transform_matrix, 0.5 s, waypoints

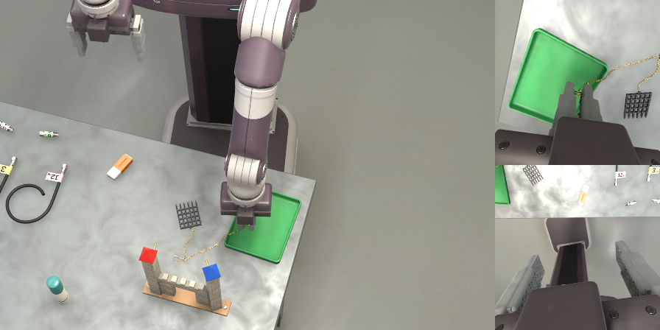R 336 -138 1183, 0 0 -100, 0 -100 0, 94. L 501 117 869, 2 0 -100, 6 -100 1, 10. Camera 1197 205 2358, -48 -6 -87, -11 99 -1
right matrix: 1.000 0.000 -0.002 0.336 0.000 -1.000 0.000 -0.138 -0.002 0.000 -1.000 1.183; gripper: 0.094
left matrix: 0.998 0.062 0.019 0.501 0.062 -0.998 -0.004 0.117 0.019 0.006 -1.000 0.869; gripper: 0.010

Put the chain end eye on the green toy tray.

right matrix: 1.000 0.000 -0.001 0.336 0.000 -1.000 0.000 -0.139 -0.001 0.000 -1.000 1.183
left matrix: 0.996 0.084 0.005 0.501 0.084 -0.996 -0.001 0.121 0.005 0.002 -1.000 0.863; gripper: 0.000
